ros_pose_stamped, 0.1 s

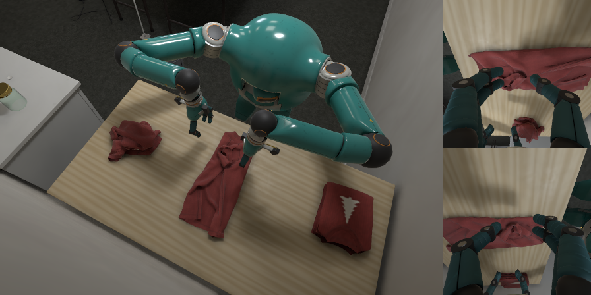R 402 -130 137, -1 14 -99, -100 0 1, 53, tips 0 -36 146, 12 34 147, -12 34 147. L 440 65 136, 0 -10 -99, 100 -1 0, 44, tips 0 30 145, 12 -30 146, -12 -30 146. Base. Camera 818 139 950, -41 -18 -90, -43 90 1
right_pose: {position: {x: 0.4023, y: -0.1299, z: 0.1366}, orientation: {x: -0.706, y: 0.705, z: 0.053, w: 0.048}}
right_gripper: {position: 0.0528}
right_thumb: {thumb_x: 0.0000, thumb_y: -0.0357, thumb_z: 0.1455}
right_index: {index_x: 0.0115, index_y: 0.0342, index_z: 0.1467}
right_middle: {middle_x: -0.0115, middle_y: 0.0342, middle_z: 0.1467}
left_pose: {position: {x: 0.4405, y: 0.0649, z: 0.1362}, orientation: {x: 0.711, y: 0.701, z: -0.036, w: 0.037}}
left_gripper: {position: 0.0435}
left_thumb: {thumb_x: 0.0000, thumb_y: 0.0304, thumb_z: 0.1453}
left_index: {index_x: 0.0115, index_y: -0.0304, index_z: 0.1463}
left_middle: {middle_x: -0.0115, middle_y: -0.0302, middle_z: 0.1462}
base: {forward: 0.0000, left: 0.0000, turn_left: 0.000}

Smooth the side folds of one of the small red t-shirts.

right_pose: {position: {x: 0.4047, y: -0.1489, z: 0.1356}, orientation: {x: -0.706, y: 0.705, z: 0.054, w: 0.048}}
right_gripper: {position: 0.0562}
right_thumb: {thumb_x: 0.0000, thumb_y: -0.0377, thumb_z: 0.1455}
right_index: {index_x: 0.0115, index_y: 0.0362, index_z: 0.1467}
right_middle: {middle_x: -0.0115, middle_y: 0.0362, middle_z: 0.1467}
left_pose: {position: {x: 0.4281, y: 0.0418, z: 0.1292}, orientation: {x: 0.711, y: 0.702, z: -0.028, w: 0.028}}
left_gripper: {position: 0.0402}
left_thumb: {thumb_x: 0.0000, thumb_y: 0.0291, thumb_z: 0.1456}
left_index: {index_x: 0.0115, index_y: -0.0274, index_z: 0.1463}
left_middle: {middle_x: -0.0115, middle_y: -0.0290, middle_z: 0.1467}
base: {forward: 0.0002, left: 0.0000, turn_left: 0.000}
